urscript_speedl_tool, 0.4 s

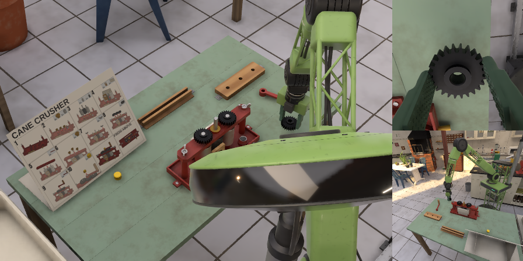R 347 1437 1333, 0 100 0, 81 0 -59, 56. Base. Camera 1499, 0 74 67, 100 -1 0

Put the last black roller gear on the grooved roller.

speedl(in_tool([-0.117, -0.077, -0.163, 0.00, 0.01, 0.12]), a=5)
rq_move(146)
set_base([0.000, 0.000, 0.000])
